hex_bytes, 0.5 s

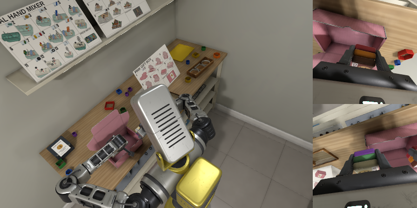R -177 994 655, -31 91 27, -66 0 -75, 56. L -332 1010 553, -31 91 26, -66 0 -75, 56. Base. Camera 1133, -7 74 67, 100 10 0

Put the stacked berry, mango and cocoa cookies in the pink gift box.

7BF78483D80B80681B90D8BC75DC828008008008B8800800800
